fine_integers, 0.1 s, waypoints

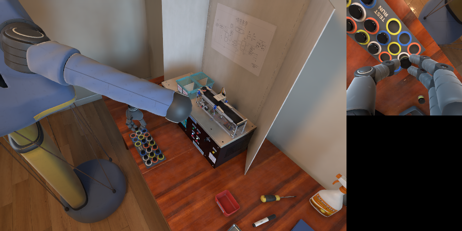R 429 -216 79, 1 0 -100, -60 80 0, 18, tips 0 -20 176, 15 20 178, -15 19 178. Base. Camera 91 -1060 1077, 43 56 -71, 80 -60 1
42945,-21581,7867,-9857,29740,-12,1764,0,-2035,17619,1517,2026,17760,-1517,1932,17784,0,0,0

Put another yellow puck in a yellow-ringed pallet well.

41534,-24142,7865,-10123,29682,29,369,0,-1297,17358,1517,1423,17578,-1517,1385,17609,-7,-12,-11
